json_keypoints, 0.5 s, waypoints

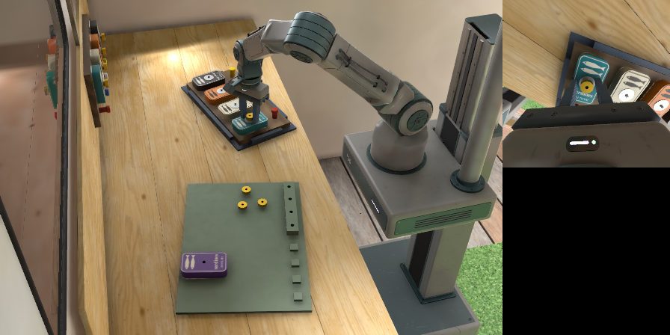R 425 -270 66, 0 1 -100, 64 -76 0, 34. Base. Camera 767 1180 1174, -17 -73 -66, -97 24 -1
{"arm": {"points": [424.8, -271.4, 185.6, 407.7, -249.4, 65.7, 442.9, -291.1, 65.5]}, "base": [0.0, 0.0, 0.000]}

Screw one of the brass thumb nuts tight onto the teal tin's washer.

{"arm": {"points": [424.9, -273.4, 186.5, 399.2, -279.7, 66.3, 451.3, -263.6, 66.7]}}
